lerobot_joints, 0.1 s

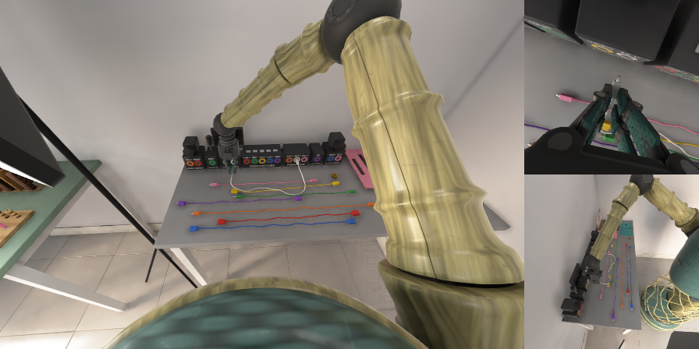R joints 124 -2 37 91 -44 -45 56, 757 107 73, 4 1 -100, 1 -100 -1, 11. Torso joints 594. Base. Camera 131 -4 645, 71 -3 -71, -5 -100 0
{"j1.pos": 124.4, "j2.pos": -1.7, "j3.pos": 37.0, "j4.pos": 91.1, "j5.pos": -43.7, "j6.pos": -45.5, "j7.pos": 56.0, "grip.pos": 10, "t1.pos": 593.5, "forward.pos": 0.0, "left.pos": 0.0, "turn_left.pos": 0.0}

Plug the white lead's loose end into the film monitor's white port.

{"j1.pos": 123.1, "j2.pos": -1.6, "j3.pos": 36.8, "j4.pos": 89.5, "j5.pos": -44.3, "j6.pos": -46.0, "j7.pos": 56.0, "grip.pos": 0, "t1.pos": 594.3, "forward.pos": 0.0, "left.pos": 0.0, "turn_left.pos": 0.0}
